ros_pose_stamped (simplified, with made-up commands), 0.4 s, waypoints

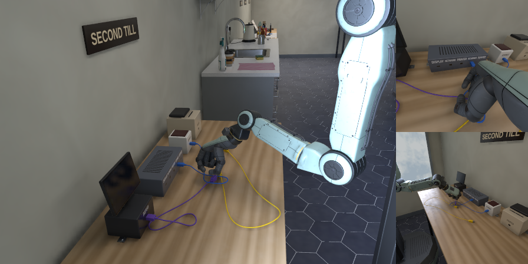R 529 -139 58, 16 42 -89, 86 -51 -9, 9, tips 22 37 129, 24 76 130, 8 53 89, -13 48 80. Base. Camera 228 865 668, 29 -88 -38, -96 -29 -5
pose: {position: {x: 0.5292, y: -0.1392, z: 0.0576}, orientation: {x: -0.851, y: -0.472, z: -0.175, w: 0.149}}
gripper: {position: 0.0087}
thumb: {thumb_x: 0.0223, thumb_y: 0.0366, thumb_z: 0.1286}
index: {index_x: 0.0238, index_y: 0.0762, index_z: 0.1302}
middle: {middle_x: 0.0078, middle_y: 0.0525, middle_z: 0.0893}
ring: {ring_x: -0.0133, ring_y: 0.0485, ring_z: 0.0796}
base: {forward: 0.0000, left: 0.0000, turn_left: 0.000}

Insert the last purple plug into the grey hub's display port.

pose: {position: {x: 0.5056, y: -0.2159, z: 0.0395}, orientation: {x: -0.765, y: -0.600, z: -0.145, w: 0.181}}
gripper: {position: 0.0089}
thumb: {thumb_x: 0.0221, thumb_y: 0.0365, thumb_z: 0.1287}
index: {index_x: 0.0235, index_y: 0.0771, index_z: 0.1303}
middle: {middle_x: 0.0071, middle_y: 0.0525, middle_z: 0.0895}
ring: {ring_x: -0.0140, ring_y: 0.0485, ring_z: 0.0794}
